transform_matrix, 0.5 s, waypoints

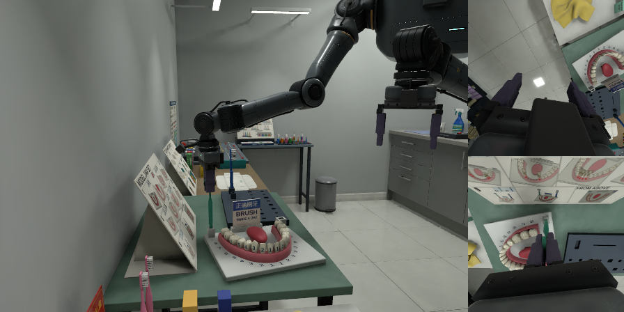R 462 -574 185, 0 0 -100, -66 -75 0, 10. L 462 -33 369, 0 0 -100, 0 -100 0, 94. Base. Camera 1256 -13 467, -85 -50 -18, -51 86 -1
right matrix: 0.748 -0.663 -0.003 0.462 -0.663 -0.748 0.005 -0.574 -0.006 -0.001 -1.000 0.185; gripper: 0.010
left matrix: 1.000 0.000 0.000 0.462 0.000 -1.000 0.000 -0.033 0.000 0.000 -1.000 0.369; gripper: 0.094
base: 0.000 0.000 0.000

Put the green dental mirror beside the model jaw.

right matrix: 0.748 -0.663 -0.003 0.462 -0.663 -0.748 0.004 -0.574 -0.005 -0.001 -1.000 0.184; gripper: 0.025
left matrix: 1.000 0.000 0.000 0.462 0.000 -1.000 0.000 -0.034 0.000 0.000 -1.000 0.369
